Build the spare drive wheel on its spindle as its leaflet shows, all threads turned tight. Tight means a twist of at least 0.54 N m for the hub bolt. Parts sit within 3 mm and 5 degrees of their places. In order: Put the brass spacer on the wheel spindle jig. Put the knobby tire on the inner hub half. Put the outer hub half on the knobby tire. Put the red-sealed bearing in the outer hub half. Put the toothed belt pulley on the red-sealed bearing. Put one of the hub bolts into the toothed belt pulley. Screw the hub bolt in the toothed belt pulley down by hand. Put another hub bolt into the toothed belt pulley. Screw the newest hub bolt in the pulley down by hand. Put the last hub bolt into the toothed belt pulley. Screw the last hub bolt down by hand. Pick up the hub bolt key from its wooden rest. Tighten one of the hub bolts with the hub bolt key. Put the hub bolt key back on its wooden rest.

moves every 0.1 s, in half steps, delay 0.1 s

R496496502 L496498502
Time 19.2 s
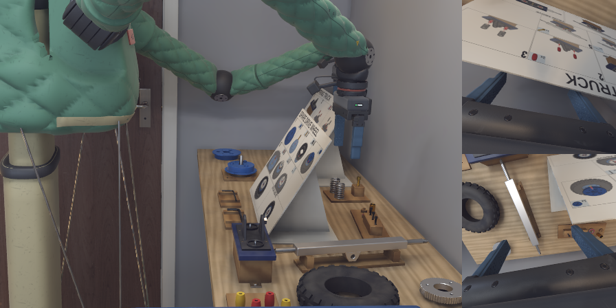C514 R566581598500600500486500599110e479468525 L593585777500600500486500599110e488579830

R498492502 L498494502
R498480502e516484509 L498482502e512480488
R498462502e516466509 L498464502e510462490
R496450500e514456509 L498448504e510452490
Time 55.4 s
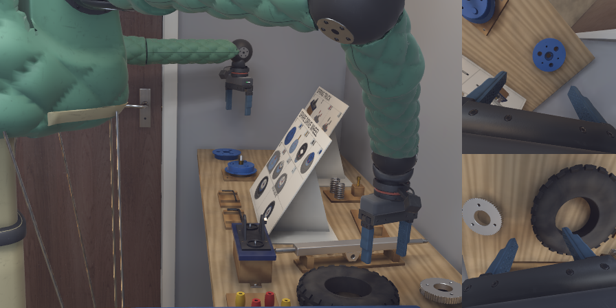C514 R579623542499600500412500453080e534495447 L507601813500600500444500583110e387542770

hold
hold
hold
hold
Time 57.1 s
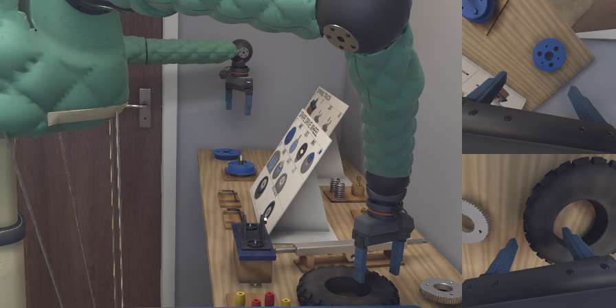C514 R576634541499600500412500453080e537498450 L507601813500600500444500583110e387542770

R498522499
R498512499
hold
R496496500
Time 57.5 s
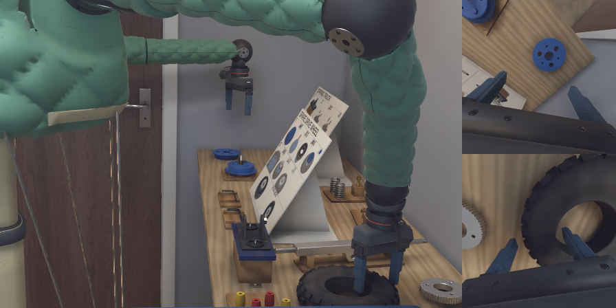C514 R576637541500600500412500453080e539499452 L507601813500600500444500583110e387542770

R496496500498500499460
R497496501498500499460
R497496501501500498460
R497496501501500498460
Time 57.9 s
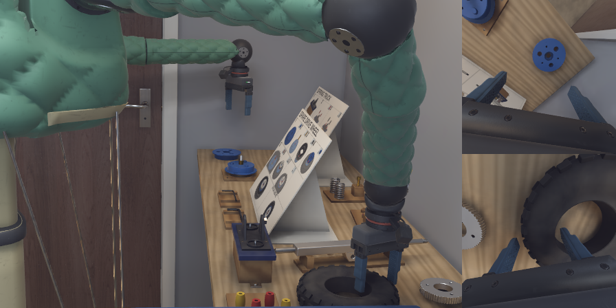C514 R576637541500600500412500453056e539499452 L507601813500600500444500583110e387542770

R496498500500500500460
R496498500500500500490
R497498501500500500490
R497498501500500500490
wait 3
R498498499
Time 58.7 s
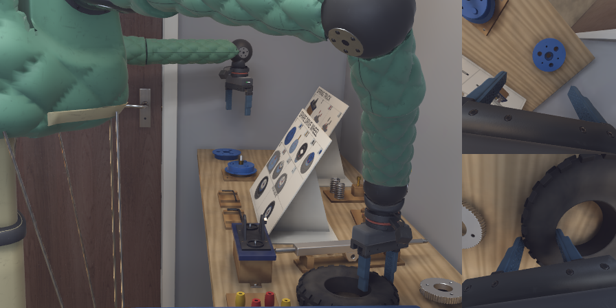C514 R576637541500600500412500453056e539499452 L507601813500600500444500583110e387542770

hold
hold
R498474499 L493514506500492500500
R498446499 L490532513500482500500
R497416501 L486552518501474498500
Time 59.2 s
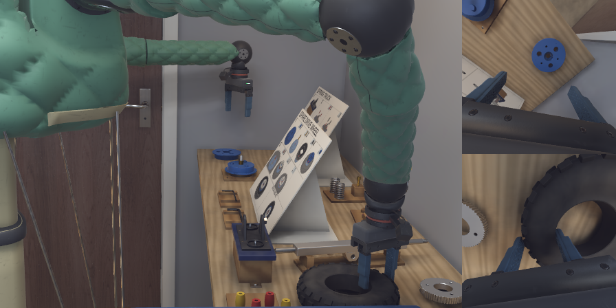C514 R576633541501600500412501453056e536498449 L506604814499600500438500579110e387544770

R494394504 L482564525501468498500
R493388510 L481570529500464500500
R494390519499502502500 L481568527500466500500
R492394533499504502500 L486556522500472500500
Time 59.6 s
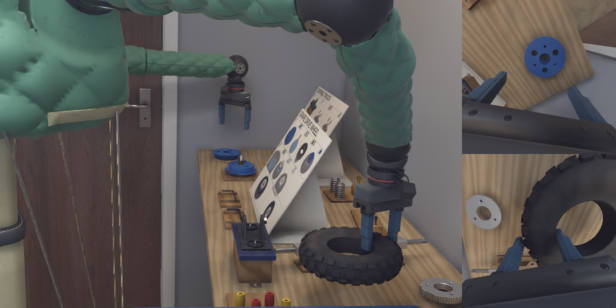C514 R575610543501600500412501453056e528494442 L503619820500600500420500560110e388550767

R490400546499504502500 L492538514501480498500
R488402552499504502500 L495520506
R486404555499504502500 L495504502
R485404557499504502500 L496496500500500500500
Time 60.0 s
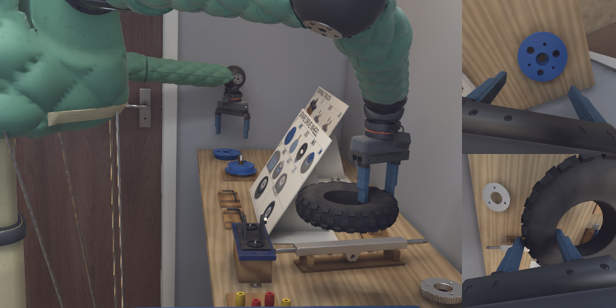C514 R573590554501600500410501456056e528492442 L502625821500600500415500553110e389552765

R483406563499504502500e544490535
R482412569499504502500e554486546
R484418576499504502500e563484555
R483430582499504502500e569486566
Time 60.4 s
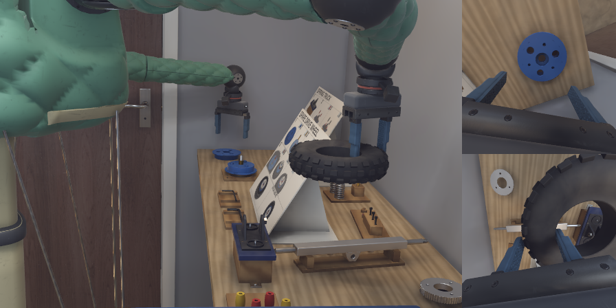C514 R570571569500600500409501460056e536490449 L502625821500600500415500553110e389552765

R480438588e570480578
R479446596499504502500 L497496501
R478454598499504502500
R477466601499504502500
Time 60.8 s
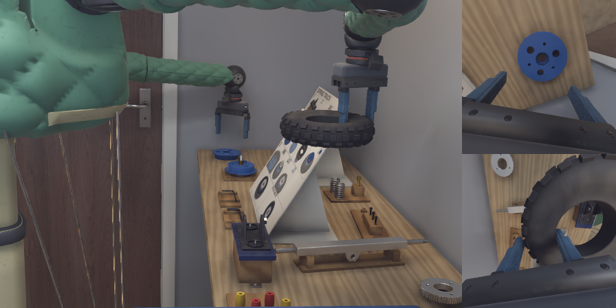C514 R567561589501600500407501463056e550486464 L502625822500600500415500553110e389552766

R475476600499504502500e574480610
R476484603
R476490603499502502500
R475494605499504502500
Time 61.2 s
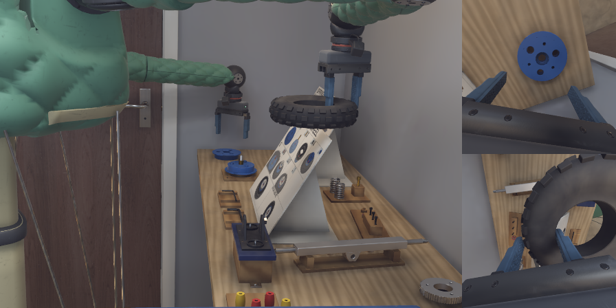C514 R562558612501600500406501466056e563483486 L502625822500600500415500553110e389552765

R476494603499504502500e553492622
R477494601501502503500e545488621
R478492604501502503500
R477492599499504502500
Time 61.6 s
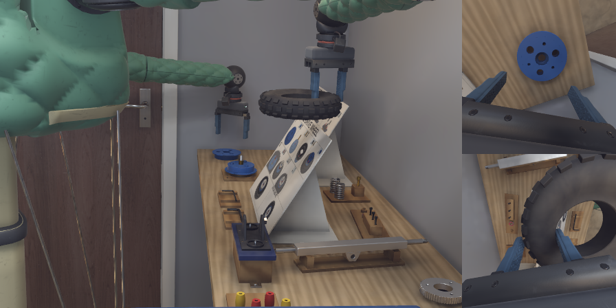C514 R557558636501600500405501469056e573481511 L502625822500600500415500553110e388551765

R477494599499504502500e527504622
R478494602e521504624
R480494598499502502500e515506618
R478494598501504503500e509504618
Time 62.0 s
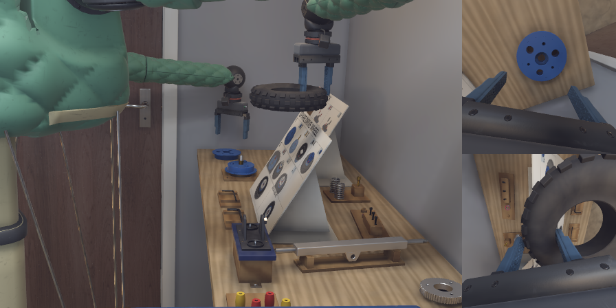C514 R552558659502600500404501472056e577480536 L502625822500600500415500553110e388551766

R477496599501504503500e503506620 Le525500498
R479494600499504502500e500510618
R480492598e494510616
R479494600501504503500e488510620
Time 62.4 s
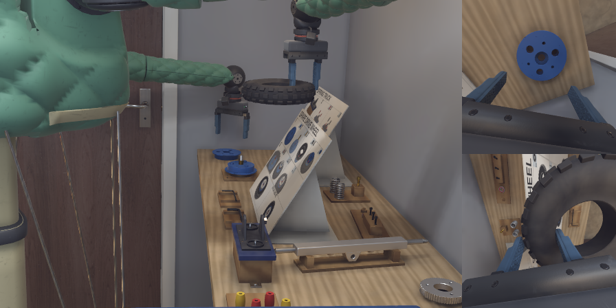C514 R548558682501600500403501475056e577480560 L502625822500600500415500553110e388551766

R479494600501504503500e484514613
R480494598501504503500e479518615
R480494598e475516609
R480492598501502503500e469516613
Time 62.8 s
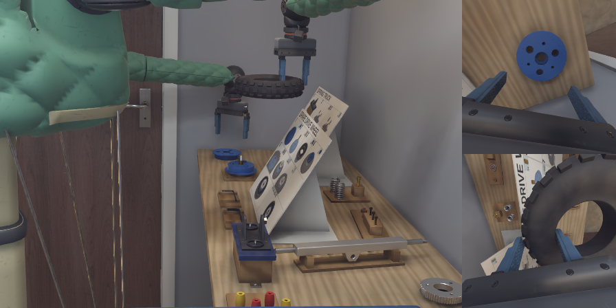C514 R543558705501600500402501478056e573481582 L502625822500600500415500553110e388551766

R479494600499504502500e464522615
R482500599499504502500e459524611
R481510597501504503500e455528605
R483526593501504503500e451538605
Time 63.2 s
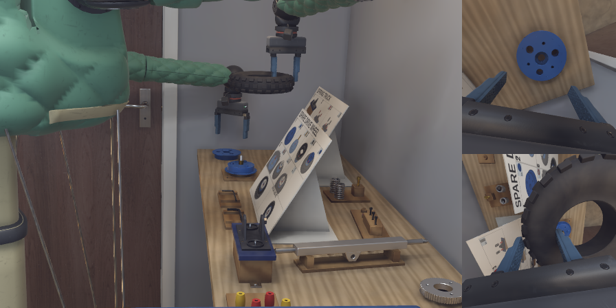C514 R538560728501600499402501482056e564483604 L502625822500600500415500553110e387551766

R485538587502504501500e449546600
R488556571502506501500e449556589
R489576554501506503500e451570579
R494586539501504503500e455574561
